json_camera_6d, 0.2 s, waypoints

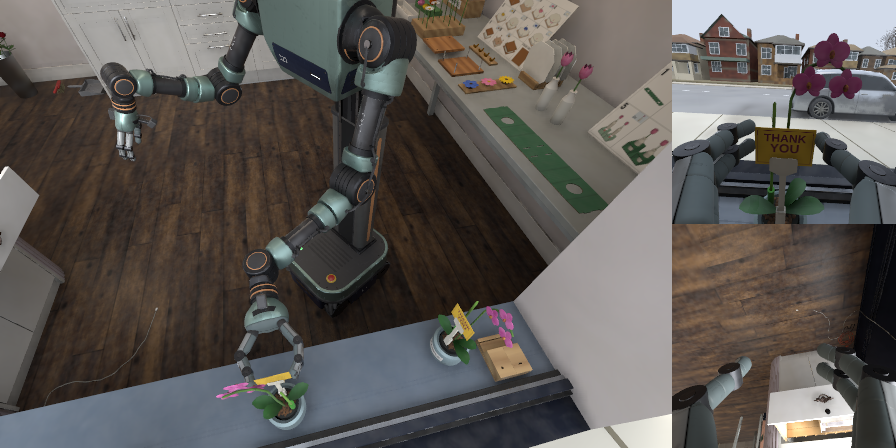R -667 -252 1044, -29 62 73, 5 77 -63, 72, tips 0 -45 146, 12 44 146, -12 44 147. L -118 281 594, 24 76 -60, -97 19 -14, 64, tips 0 42 146, 12 -39 147, -12 -39 147. Base. Camera 844, -1 -63 -78
{"right": {"position": [-0.667, -0.252, 1.044], "rotation": [0.954, 0.146, 0.262, 0.054, 0.774, -0.631], "gripper": 0.072, "thumb": [0.000, -0.045, 0.146], "index": [0.012, 0.044, 0.146], "middle": [-0.012, 0.044, 0.147]}, "left": {"position": [-0.118, 0.281, 0.594], "rotation": [-0.010, -0.620, -0.784, -0.971, 0.194, -0.141], "gripper": 0.064, "thumb": [0.000, 0.042, 0.146], "index": [0.012, -0.039, 0.147], "middle": [-0.012, -0.039, 0.147]}, "base": [0.000, 0.000, 0.000]}

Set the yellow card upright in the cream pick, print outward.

{"right": {"position": [-0.667, -0.252, 1.044], "rotation": [0.953, 0.150, 0.261, 0.051, 0.775, -0.630], "gripper": 0.072, "thumb": [0.000, -0.046, 0.146], "index": [0.012, 0.044, 0.146], "middle": [-0.012, 0.044, 0.147]}, "left": {"position": [-0.118, 0.285, 0.596], "rotation": [0.000, -0.609, -0.793, -0.971, 0.190, -0.145], "gripper": 0.061, "thumb": [0.000, 0.039, 0.146], "index": [0.012, -0.038, 0.146], "middle": [-0.012, -0.038, 0.147]}, "base": [0.000, 0.000, 0.000]}
